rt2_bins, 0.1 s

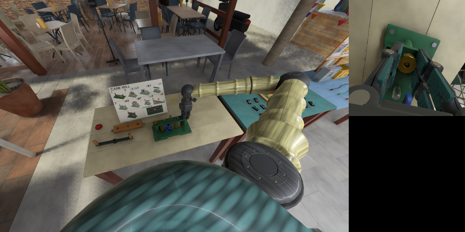R 555 -427 136, 0 0 -100, -96 29 0, 25. Base. Head -33 51. Camera 114 -43 842, 53 -34 -78, -54 -84 0

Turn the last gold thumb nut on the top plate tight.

0 128 128 128 128 128 128 255 128 128 128 128 128
